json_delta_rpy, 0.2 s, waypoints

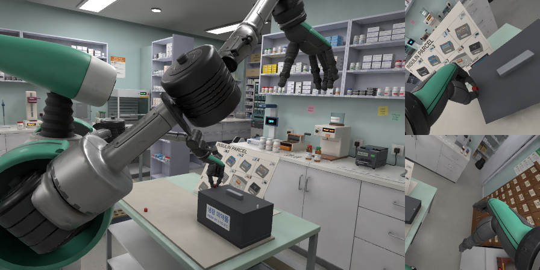R 568 -135 556, 0 0 -100, 100 0 0, 96, tips 15 -12 123, 21 106 124, 4 106 125, -13 107 122, -28 104 102. L 572 324 156, 1 2 -100, -96 -26 -1, 3, tips 15 -33 124, 16 -59 126, 7 -45 64, -10 -42 58, -21 -41 53. Base. Camera 96 -665 523, 38 91 -15, 93 -38 4

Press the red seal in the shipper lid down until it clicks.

{"right": {"position": {"x": 0.0, "y": -0.2, "z": 0.0}}, "left": {"position": {"x": -0.1, "y": -0.2, "z": 0.3}, "grip": 0.00, "thumb": {"thumb_x": 0.4, "thumb_y": -5.6, "thumb_z": -1.5}, "index": {"index_x": 0.5, "index_y": 6.0, "index_z": -1.7}, "middle": {"middle_x": 0.0, "middle_y": 0.0, "middle_z": -0.1}, "ring": {"ring_x": -0.1, "ring_y": 0.7, "ring_z": 0.6}, "little": {"little_x": -0.4, "little_y": 0.8, "little_z": 0.7}}}
